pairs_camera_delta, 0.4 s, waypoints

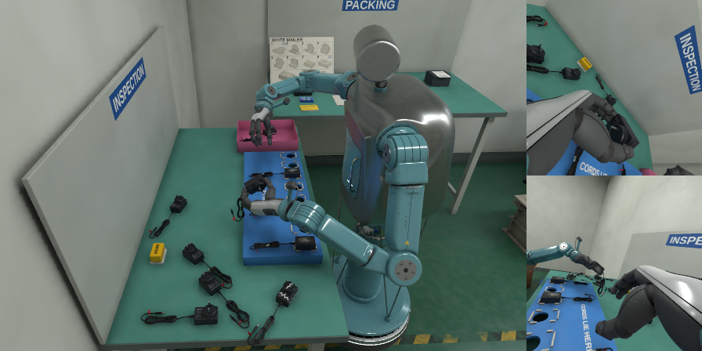R 4 -125 1311, 19 98 -2, -54 8 -84, 55, tips 15 12 124, 21 82 125, 4 82 125. L -23 35 1090, -24 -60 77, 87 -48 -10, 54, tips 16 -12 125, 22 -80 125, 5 -81 125. Base. Camera 838, 0 -82 -57

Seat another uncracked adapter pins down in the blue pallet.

R: position x=-8 y=+35 z=-102 rotation rx=-10.2 ry=-4.6 rz=-4.1 thumb thumb_x=+0 thumb_y=+0 thumb_z=+0 index index_x=+0 index_y=+0 index_z=+0 middle middle_x=+0 middle_y=+1 middle_z=+0 | L: position x=+22 y=-10 z=-14 rotation rx=+19.2 ry=-3.8 rz=-2.8 grip=-14 thumb thumb_x=+3 thumb_y=-30 thumb_z=-6 index index_x=-1 index_y=+20 index_z=-3 middle middle_x=+0 middle_y=+11 middle_z=-2 | base forward=+0 left=+0 turn_left=+0.0
